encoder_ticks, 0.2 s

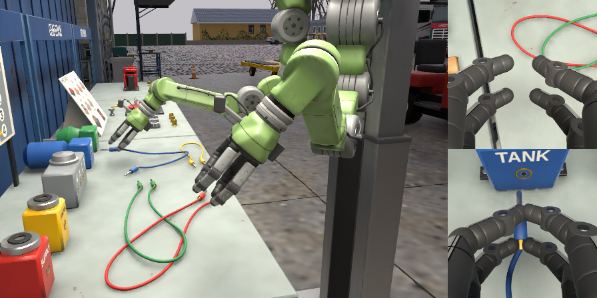R joints 9 -7 56 55 27 -72 101, 683 -272 72, 69 -1 -73, -2 -100 0, 0, tips 18 -2 146, 18 6 147, -18 7 146, -18 -11 146. L joints 52 -2 53 78 88 -134 92, 491 480 184, 62 -16 -77, -25 -97 0, 16, tips 18 16 147, 18 -16 147, -18 -16 146, -18 16 147. Torso joints 737. Base. Camera 597 1068 427, -21 -94 -28, -98 22 -1
2156,1968,2688,2679,2351,1224,3200,0,18,-2,146,18,6,147,-18,7,146,-18,-11,146,2639,2028,2648,2930,3046,521,3090,16,18,16,147,18,-16,147,-18,-16,146,-18,16,147,737,0,0,2048

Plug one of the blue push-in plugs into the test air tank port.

2155,1990,2678,2652,2345,1243,3192,0,18,34,117,18,-44,100,-18,-40,103,-18,37,106,2639,2027,2645,2931,3043,523,3086,17,18,16,147,18,-16,147,-18,-17,147,-18,16,147,738,0,0,2048
